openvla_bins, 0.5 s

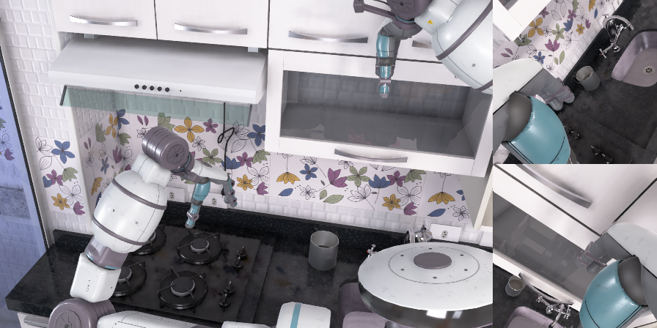R 315 -194 1130, -2 87 50, 22 -48 85, 119, tips 21 -14 152, 30 130 154, 6 130 155. L -91 122 1296, -2 87 50, -71 34 -62, 119, tips 21 14 152, 30 -130 154, 6 -130 154. Camera 1265, 1 -87 -50

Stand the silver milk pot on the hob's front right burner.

128 128 128 128 128 128 255 128 128 128 128 128 128 128 128 128 152 190 197 129 153 142 255 128 128 128 128 128 128 128 128 128
